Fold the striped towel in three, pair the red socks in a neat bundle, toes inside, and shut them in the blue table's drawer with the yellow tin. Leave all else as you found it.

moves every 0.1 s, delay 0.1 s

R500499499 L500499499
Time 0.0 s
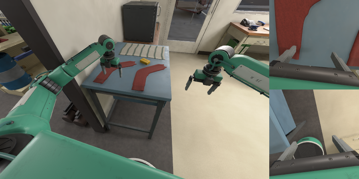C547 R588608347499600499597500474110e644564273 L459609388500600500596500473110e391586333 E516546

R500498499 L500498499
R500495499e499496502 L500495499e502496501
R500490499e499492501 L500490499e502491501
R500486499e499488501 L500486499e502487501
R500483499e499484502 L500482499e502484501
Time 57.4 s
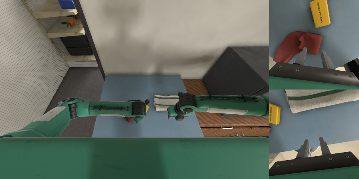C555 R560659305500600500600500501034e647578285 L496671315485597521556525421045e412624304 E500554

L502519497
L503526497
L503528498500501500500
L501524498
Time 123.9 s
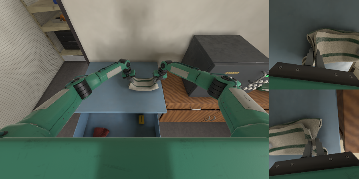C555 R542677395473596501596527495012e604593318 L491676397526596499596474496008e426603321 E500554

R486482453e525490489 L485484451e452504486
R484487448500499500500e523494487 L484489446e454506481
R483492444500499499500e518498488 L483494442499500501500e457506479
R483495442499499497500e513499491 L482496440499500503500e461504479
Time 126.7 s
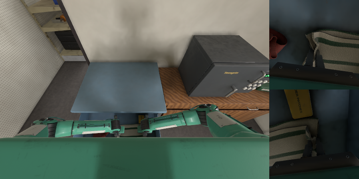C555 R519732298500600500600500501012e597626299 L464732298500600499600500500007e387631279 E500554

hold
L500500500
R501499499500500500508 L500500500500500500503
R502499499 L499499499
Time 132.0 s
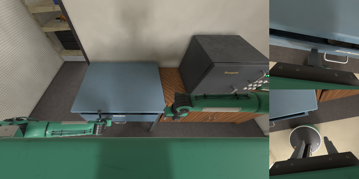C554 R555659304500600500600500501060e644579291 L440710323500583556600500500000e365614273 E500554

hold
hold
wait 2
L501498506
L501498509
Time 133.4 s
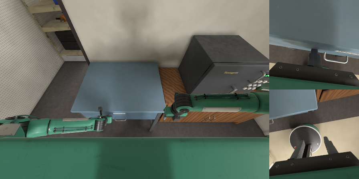C554 R555659304500600500600500501060e644579291 L440710328499583555600500501000e367614275 E500554

L500499500500500500500
L500499500501500500500
hold
hold
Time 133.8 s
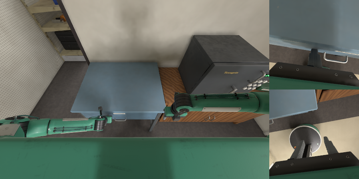C555 R555659304500600500600500501060e644579291 L440710328499584555600500501000e366614274 E500554

hold
hold
L500496493502501500500
L500492482502501500510
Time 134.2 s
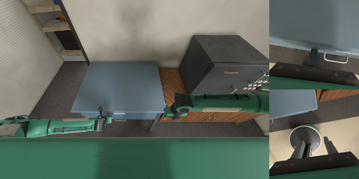C554 R555659304500600500600500501060e644579291 L440710328500583556600500500000e366614275 E500554

L498488469500500500507
L495481461497500500528e485489487
L487470461491500500500e478475490
L479460466486500500540e472462492
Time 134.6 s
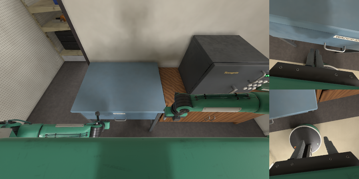C554 R555659304500600500600500501060e644579291 L439703314500585553600500500004e362612269 E500554

L473454469482500500540e469452491
L473453471480500500540
L478460477483501500540
L485472484488501500538
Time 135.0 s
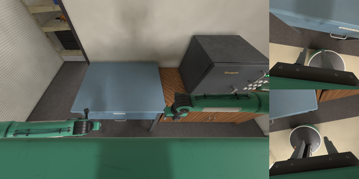C555 R555659304500600500600500501060e644579291 L428683301500596530600500500044e349593264 E500554

L492486491493500501500
hold
L500499500
hold
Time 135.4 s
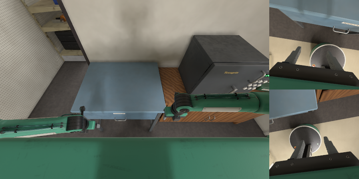C554 R555658304500600500600500501060e644579291 L425678298500598521600500500081e346585261 E500554

hold
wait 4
L499499499
hold
hold
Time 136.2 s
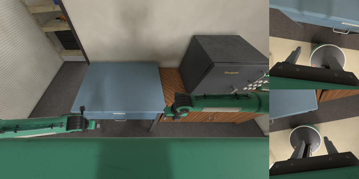C555 R555658304500600500600500501060e644579291 L425678298500598521600500500081e345585261 E500554

hold
hold
hold
hold
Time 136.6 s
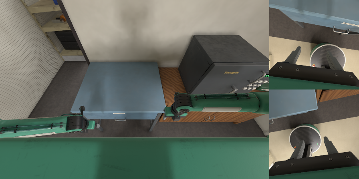C555 R555658304500600500600500501060e644579291 L425678298500598521600500500081e345585261 E500554

hold
hold
hold
hold
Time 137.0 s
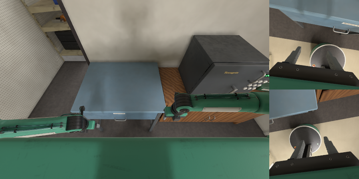C554 R555658304500600500600500501060e644579291 L425678298500598521600500500081e345585261 E500554

done
